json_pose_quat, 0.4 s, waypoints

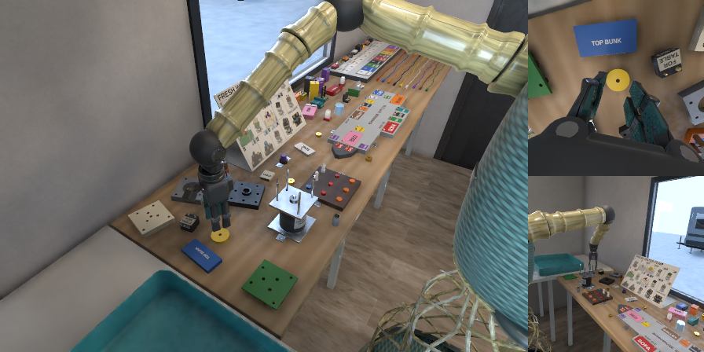R 732 171 86, 0 0 -100, 85 -52 0, 40. Base. Camera 283 644 744, 41 -66 -63, -85 -53 0
{"arm": {"position": [0.732, 0.171, 0.086], "rotation": [0.001, -0.872, -0.490, 0.001], "gripper": 0.040}, "base": [0.000, 0.000, 0.000]}

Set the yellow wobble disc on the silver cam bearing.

{"arm": {"position": [0.734, 0.168, 0.061], "gripper": 0.070}}
